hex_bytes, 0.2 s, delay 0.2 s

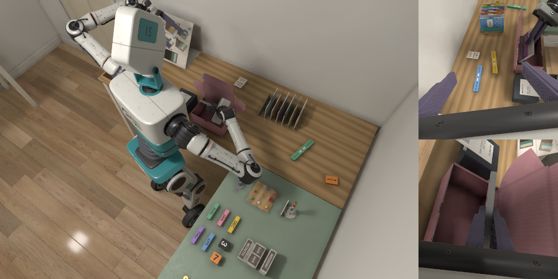R -58 1249 967, -30 64 71, 47 -54 70, 12. L -257 998 1256, 73 64 -24, -31 0 -95, 128. Base. Camera 1382, -5 86 52, 100 6 0

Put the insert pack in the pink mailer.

7617C48B0800800800FF4800800800800800800000800800800
